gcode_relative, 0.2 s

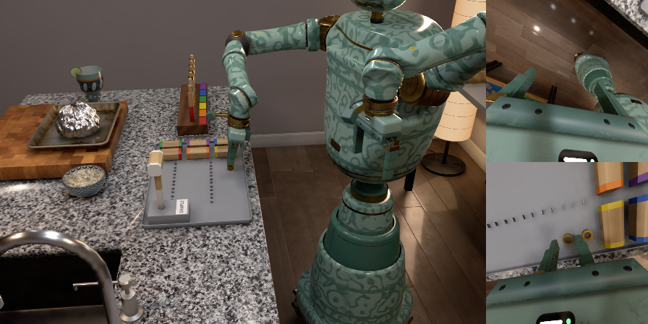R 469 -91 44, 19 -6 -98, -28 -96 1, 32. L 297 402 273, 0 0 -100, 0 -100 0, 110. Base. Camera 870 1189 837, -28 -81 -52, -94 34 -2

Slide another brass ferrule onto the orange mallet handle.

T1 G91 G1 X0.2 Y-0.7 Z-16.2 A0.0 B0.0 C0.0 S32.4
